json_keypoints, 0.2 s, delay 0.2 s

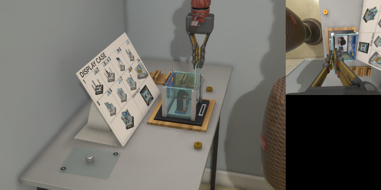R 399 -230 221, -1 1 -100, 97 -26 -1, 3. Base. Camera 527 1096 794, 5 -88 -47, -100 -4 -3
{"arm": {"points": [400.1, -230.6, 341.4, 388.0, -227.0, 221.5, 410.5, -233.0, 221.3]}, "base": [0.0, 0.0, 0.000]}

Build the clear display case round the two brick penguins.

{"arm": {"points": [399.4, -230.0, 281.7, 389.0, -227.0, 161.8, 408.3, -232.1, 161.7]}, "base": [0.1, -0.3, 0.000]}
